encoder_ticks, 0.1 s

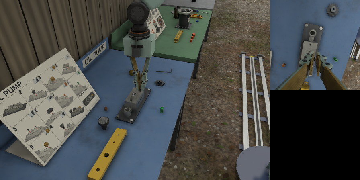R joints -16 47 88 5 47 -81, 849 258 109, -5 6 -100, -100 -6 5, 8. Torso joints 143. Camera 582 1038 700, 28 -75 -60, -94 -35 -1
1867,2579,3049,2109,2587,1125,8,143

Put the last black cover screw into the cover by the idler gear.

1943,2576,3083,2303,2545,932,0,143
